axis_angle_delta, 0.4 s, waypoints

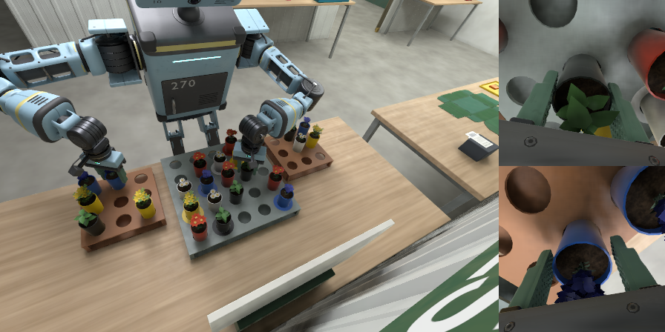R 320 -374 43, -1 0 -100, -56 -83 0, 59. L 460 74 43, -1 0 -100, -56 -83 0, 50. Base. Camera 923 -218 708, -55 35 -76, 44 89 10

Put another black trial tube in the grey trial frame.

right position: 0.0 0.0 0.1; rotation: -0.12 -0.92 -0.38 0.1; gripper: 5.5
left position: -0.1 0.0 0.0; gripper: 6.7
